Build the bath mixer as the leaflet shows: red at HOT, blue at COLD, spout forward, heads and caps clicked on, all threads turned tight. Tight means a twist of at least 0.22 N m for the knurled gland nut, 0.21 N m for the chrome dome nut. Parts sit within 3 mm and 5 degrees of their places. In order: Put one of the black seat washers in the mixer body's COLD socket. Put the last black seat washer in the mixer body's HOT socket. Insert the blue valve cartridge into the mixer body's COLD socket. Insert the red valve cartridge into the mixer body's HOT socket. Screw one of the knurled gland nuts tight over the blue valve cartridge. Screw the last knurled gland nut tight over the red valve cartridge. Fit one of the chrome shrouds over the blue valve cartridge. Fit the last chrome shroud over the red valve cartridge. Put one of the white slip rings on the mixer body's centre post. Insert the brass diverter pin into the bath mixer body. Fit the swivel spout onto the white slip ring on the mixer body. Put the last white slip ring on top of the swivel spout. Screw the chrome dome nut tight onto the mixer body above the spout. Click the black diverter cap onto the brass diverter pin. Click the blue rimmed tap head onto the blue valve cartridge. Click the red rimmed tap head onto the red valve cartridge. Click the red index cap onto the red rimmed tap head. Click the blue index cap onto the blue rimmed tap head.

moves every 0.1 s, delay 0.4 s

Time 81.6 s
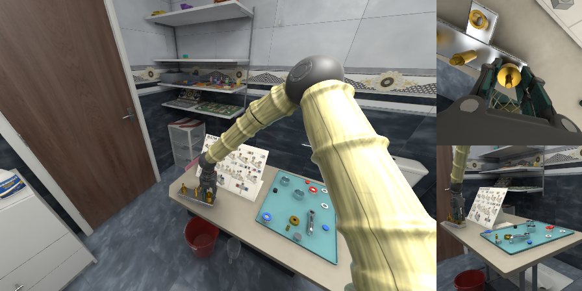C531 R488659385500600499598499479039e555512342

hold
R499494500
R499481500
R506468498500498500500e517483488
R521461494500495500500e533478483
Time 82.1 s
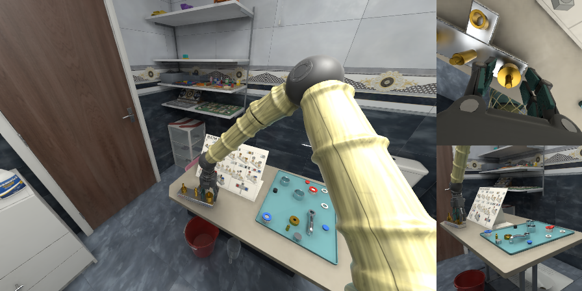C531 R488660385500600499598499480058e555512342

R537465490500489500500e546479481
R551478486500479500500e558488483
R559491484499470499500e565498485
R560498484499465499500e567506485
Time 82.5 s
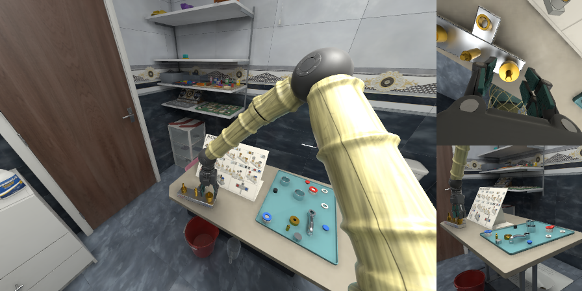C531 R489652384500600500598499482059e559508339

R559501484500463499500e567510483
R557503484500462500500e565513481
R555503485500461499500e562515479
R554503485500462499500e560517476
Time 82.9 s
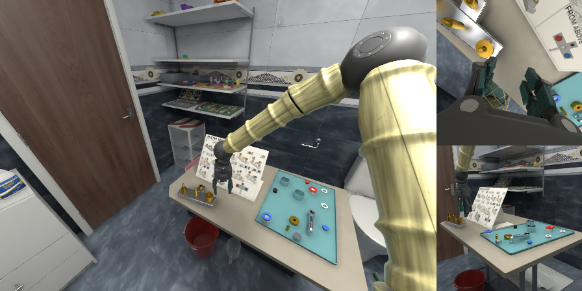C531 R509642379500600500599500511059e582502332

R554503485499462499500e557518473
R556503485499462499500e557519468
R558503485500462499500e557521463
R559504484500464499500e556523459
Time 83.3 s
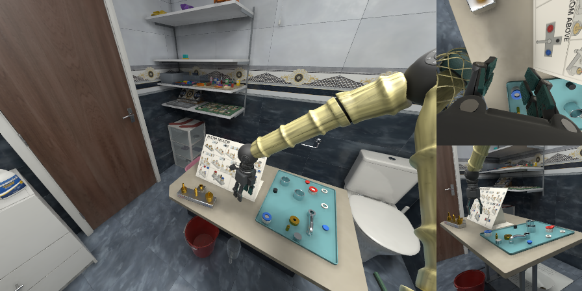C531 R533642372500600500577500563059e611507323

R561506484500468499500e553524455
R561509484500476499500e548525454
R557511484500484499500e541525456
R548516487e531523465
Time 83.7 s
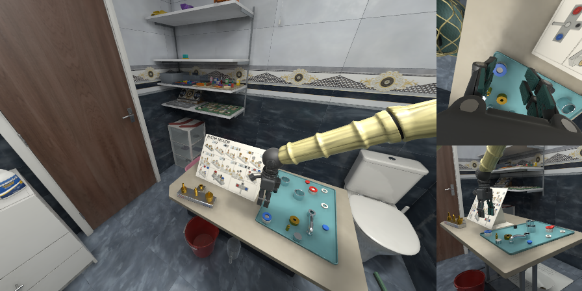C531 R561644365500600500524500597059e643518304

R535519491e520518478
R520517496e509511492
R508512499e502503500
R501507500e499501504
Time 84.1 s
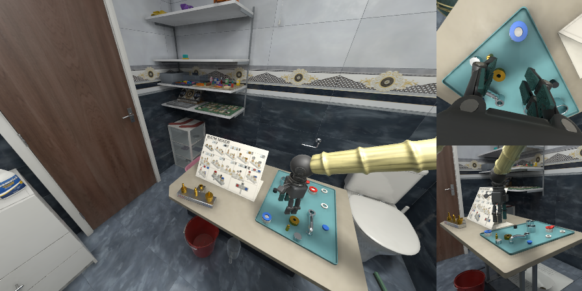C531 R586648358499600501491499600059e662530285

R499504499
hold
R500500500
hold
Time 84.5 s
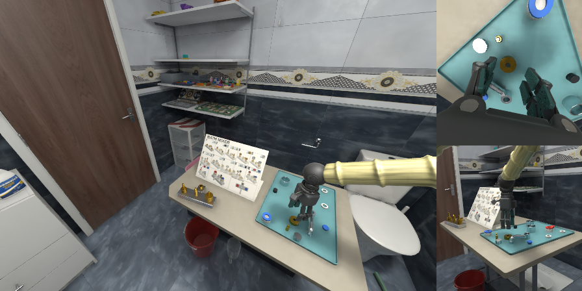C531 R593654356500600500492500600059e665533283

hold
R500510499
R500522499
R500527499e497510513
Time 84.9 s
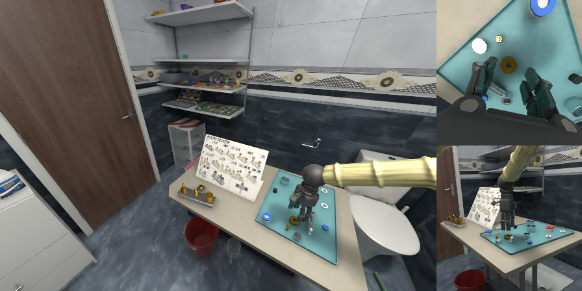C531 R593656356500600500492500600059e664534284

R500526499e498511512
R500519499
R499511500
R499505500500501500500
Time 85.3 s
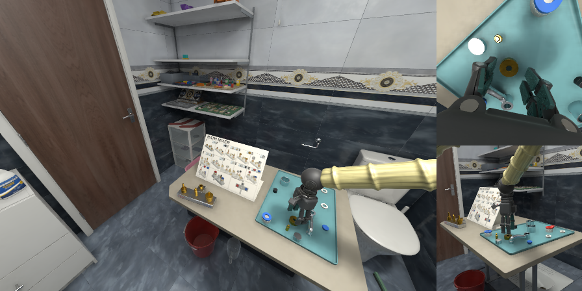C531 R594662356500600500492500600059e664535286

hold
R500499500500500500500
hold
R499500500500500500473
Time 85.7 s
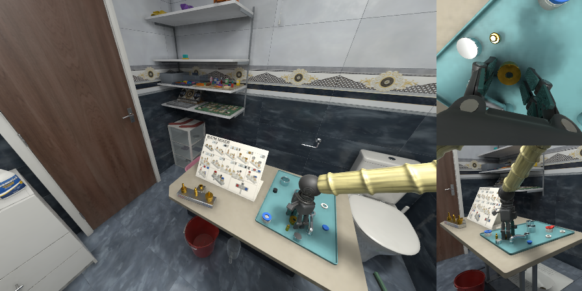C531 R594669356500600500492500600059e663538291

R499500499
hold
hold
hold
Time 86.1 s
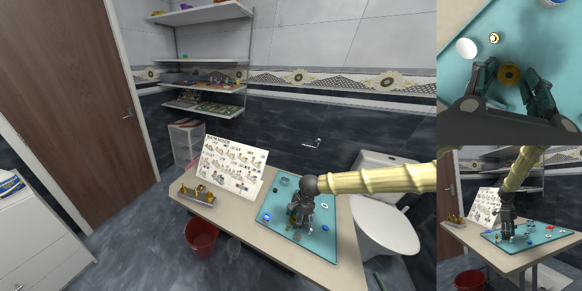C531 R594669356500600500492500600059e663538291

hold
hold
hold
R499497500
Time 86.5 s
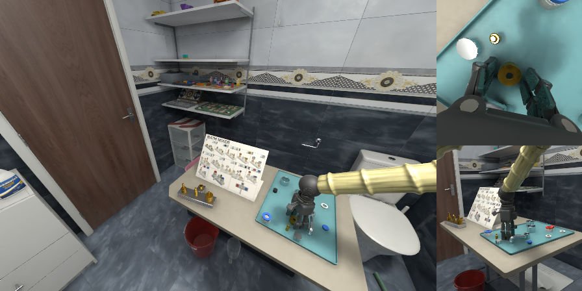C531 R594669356500600500493500600057e663538291

R499484500
R499468500e505491483
R494453501e504486480
R486446503500499500500e498480486
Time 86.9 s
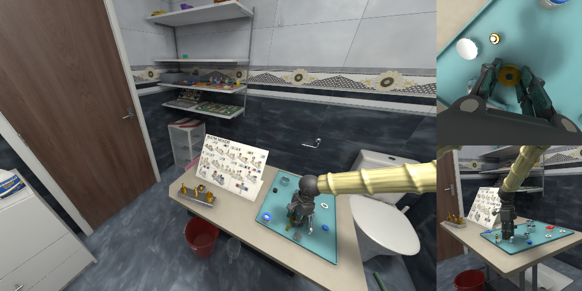C531 R594669356500600500493500600040e663538291

R468453510499494500500e483474509
R450468515499487500500e469472532
R440481518500479499500e461476545
R438489519500474500500e460484547
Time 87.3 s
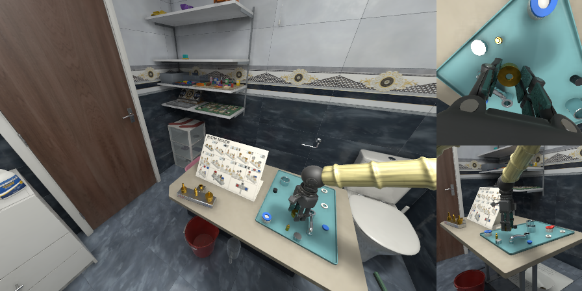C531 R592654356500600500492499600040e664534285

R437493519500470501500e459491547
R436496519500466501500e459496546
R436497519500464501500e459499544
R437497518500463501500e458502541
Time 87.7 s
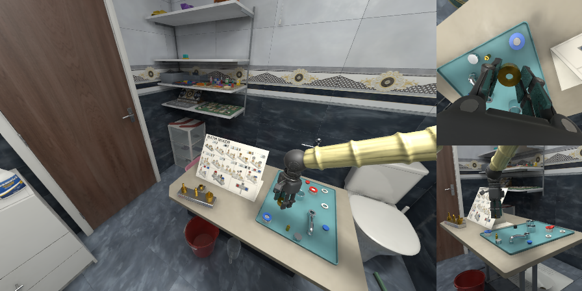C531 R571641362501600500470501595040e653523295

R437497519501462501500e458505539
R437497519501461501500e458508537
R437497519500461501500e457510535
R437498519500461501500e456512533
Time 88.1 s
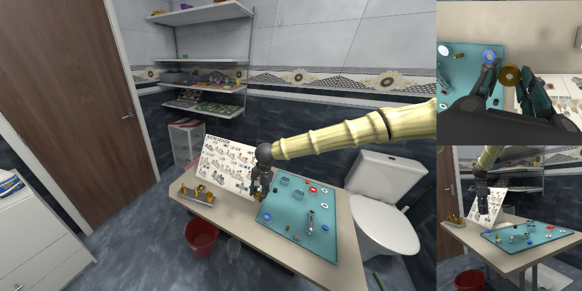C531 R544639370501600499427502568039e634519315

R437497519501462501500e455513531
R437497519501464501500e455515529
R437497519501466501500e454516527
R438497519500468501500e452517524
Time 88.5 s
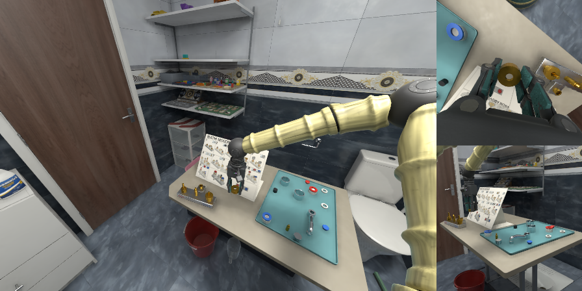C531 R518638379501600499402501517039e614522331

R438497519500471501500e450517522
R438498518501475501500e448517519
R437500519501484501500e445516516
R438505519501492501500e443518514
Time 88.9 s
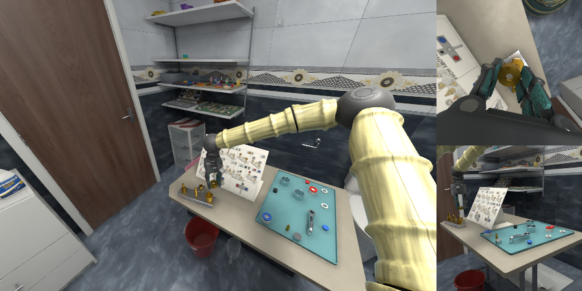C531 R490637387501600500406500465039e594528344

R448512516e450518511
R460519512e460519508
R478519508e477515505
R493516504e491512504
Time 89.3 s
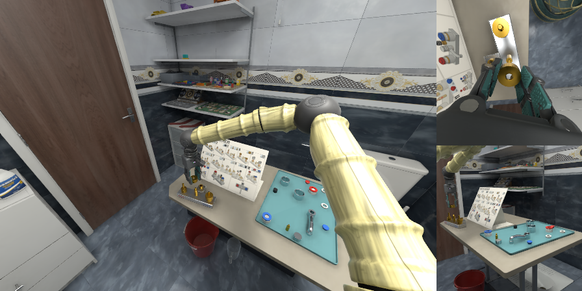C531 R460637396500600499422500438039e564537354

R500510501
R501506500
hold
hold
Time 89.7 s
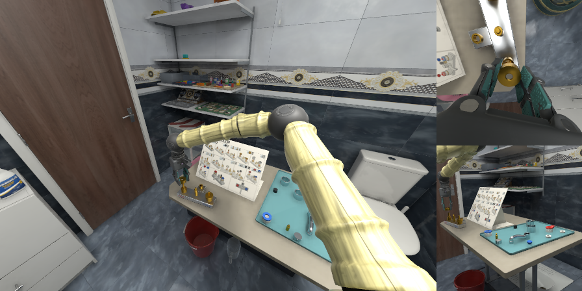C531 R449643399500600499422500437039e553543356

R500500500
hold
hold
hold
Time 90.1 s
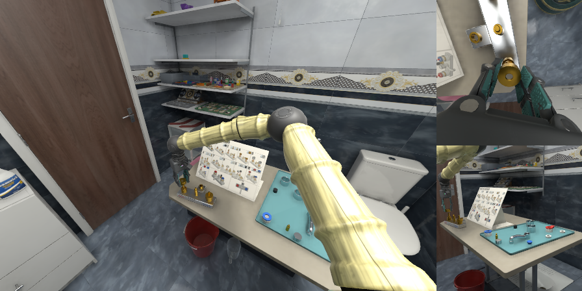C531 R449646399500600500422500437039e553545357

hold
R501500500
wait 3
R500500500
R500502500
R501504501
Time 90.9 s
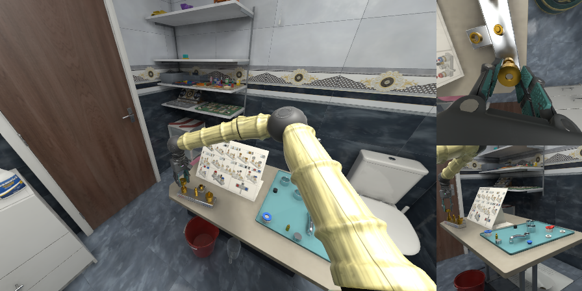C531 R450646399500600500422500437039e553545357

R501505501
R500505500
R500505499
R500504500
R500504500
R500504500
